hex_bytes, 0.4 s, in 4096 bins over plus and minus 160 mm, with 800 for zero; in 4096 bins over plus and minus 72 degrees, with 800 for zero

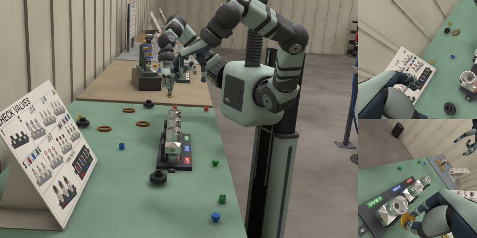R -15 366 1551, 0 100 2, 11 2 -99, 2, tips 13 28 105, 13 48 106, 5 37 56, -8 35 49. L 43 232 1177, 1 100 0, 98 -1 -18, 66, tips 13 0 105, 20 -79 106, 5 -78 106, -8 -34 55. Base. Camera 547, 2 29 96, 100 -5 0

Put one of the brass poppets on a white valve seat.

8C4A2085C800800800FFF8008008008008008008008008008008008007F98068028008008002E8800800800800800800800800800800800800800800800
